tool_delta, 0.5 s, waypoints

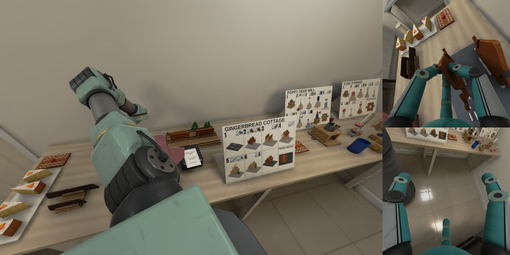R 376 193 -337, 30 65 70, 92 0 -39, 142, tips 0 -82 147, 71 41 147, -71 41 147. L -456 521 506, -78 58 -24, -28 2 96, 2, tips 0 13 146, 4 -4 145, -8 -4 144. Base. Head 62 40. Camera 1447, 0 64 76, 100 0 0

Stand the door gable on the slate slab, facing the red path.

R500500500 L489500508500500500510t501474483i486522484m511513491
